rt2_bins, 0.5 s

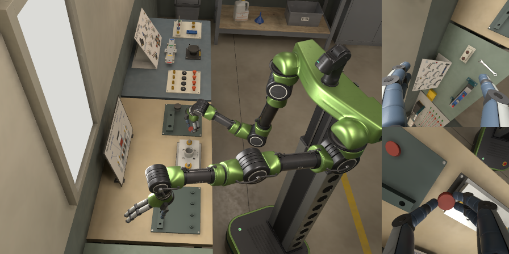R 390 -529 972, 0 0 -100, -30 96 0, 28, tips 0 -22 145, 12 22 147, -12 23 146. L 845 159 1351, 49 -3 -87, -87 -1 -49, 126, tips 0 75 145, 12 -74 147, -12 -74 147. Base. Camera 972 828 2561, -27 -63 -73, -93 35 4

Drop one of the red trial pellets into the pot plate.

0 163 203 127 128 128 128 229 128 128 128 128 128 128 128 128 128 128 128 128 128 128 128 0 128 128 128 128 128 128 128 128 128 128 128 128
